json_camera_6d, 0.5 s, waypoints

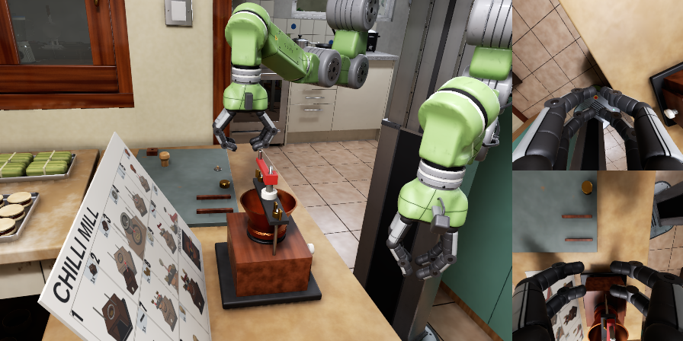R -28 -48 825, -5 91 41, 98 -2 17, 32, tips 18 -24 131, 18 24 131, -18 24 130, -18 -24 130. L 257 151 599, -5 91 42, -94 -18 28, 4, tips 18 10 147, 18 -10 147, -18 -10 147, -18 10 147. Base. Camera 490, 5 -91 -42
{"right": {"position": [-0.028, -0.048, 0.825], "rotation": [-0.167, -0.411, 0.896, 0.985, -0.022, 0.173], "gripper": 0.032, "thumb": [0.018, -0.024, 0.131], "index": [0.018, 0.024, 0.131], "middle": [-0.018, 0.024, 0.130], "ring": [-0.018, -0.024, 0.130]}, "left": {"position": [0.257, 0.151, 0.599], "rotation": [-0.330, 0.381, -0.864, -0.943, -0.178, 0.281], "gripper": 0.004, "thumb": [0.018, 0.010, 0.147], "index": [0.018, -0.010, 0.147], "middle": [-0.018, -0.010, 0.147], "ring": [-0.018, 0.010, 0.147]}, "base": [0.000, 0.000, 0.000]}

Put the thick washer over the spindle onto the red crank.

{"right": {"position": [-0.090, -0.031, 1.027], "rotation": [-0.166, -0.421, 0.892, 0.985, -0.024, 0.172], "gripper": 0.032, "thumb": [0.018, -0.024, 0.131], "index": [0.018, 0.024, 0.131], "middle": [-0.018, 0.024, 0.130], "ring": [-0.018, -0.024, 0.130]}, "left": {"position": [0.257, 0.151, 0.599], "rotation": [-0.330, 0.381, -0.864, -0.943, -0.177, 0.282], "gripper": 0.004, "thumb": [0.018, 0.010, 0.146], "index": [0.018, -0.010, 0.147], "middle": [-0.018, -0.010, 0.147], "ring": [-0.018, 0.010, 0.147]}, "base": [0.000, 0.000, 0.000]}
